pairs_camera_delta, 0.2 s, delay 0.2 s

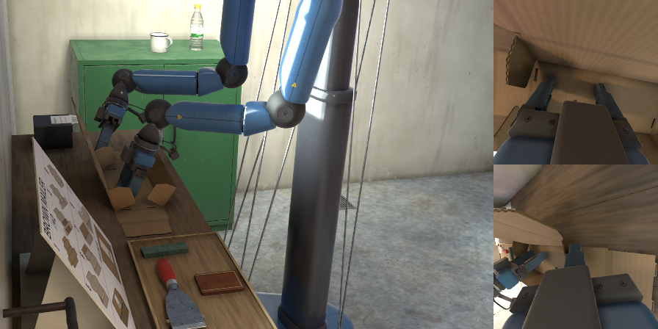R -417 -45 1829, -24 91 -33, -42 21 88, 0. L -314 69 1659, -42 88 21, -33 -36 87, 80. Base. Camera 708, 6 -93 -37

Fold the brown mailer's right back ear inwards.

R: position x=+14 y=+21 z=-38 rotation rx=-0.3 ry=+0.2 rz=-0.5 | L: position x=-1 y=+12 z=+5 rotation rx=+0.5 ry=+0.7 rz=-0.3 grip=+1 | base forward=+0 left=+0 turn_left=+0.0
